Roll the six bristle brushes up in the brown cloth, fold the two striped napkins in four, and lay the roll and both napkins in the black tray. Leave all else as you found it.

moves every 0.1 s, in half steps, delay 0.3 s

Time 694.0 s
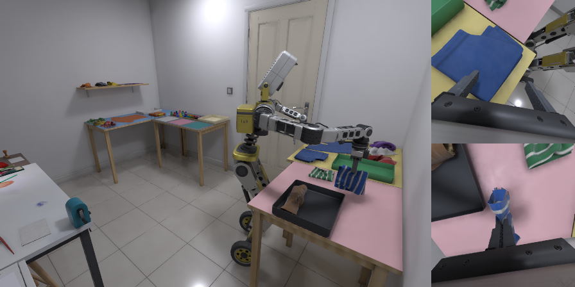C520 R677627490499600498564502577003e607571472 L672646639485584447404500527100e625578709

R462490478
R451494473
R440496464499500502500
R431498459
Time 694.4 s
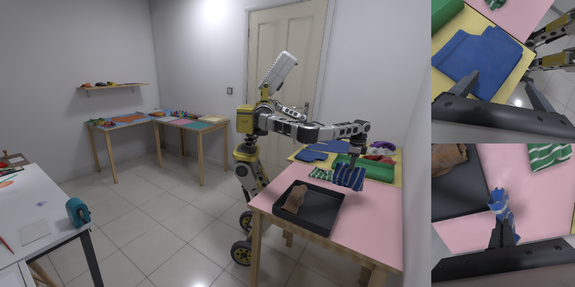C520 R670622486500600499564501577003e600569468 L672646639485584447404500527100e625578709

R424498455
R422498451499500502500
R422498451
R425498451499500502500
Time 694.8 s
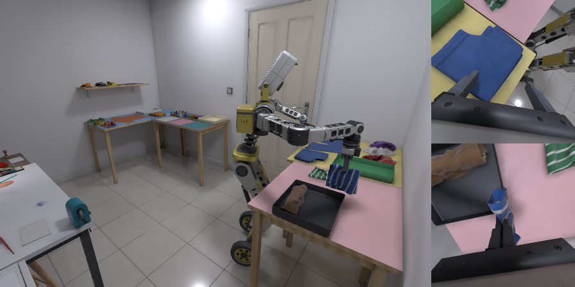C520 R655622477499600499564501577003e585569462 L672646639485584447404500527100e625578709

R431500452499500502500
R438500456498500503500
R446500458
R454500460496500503500
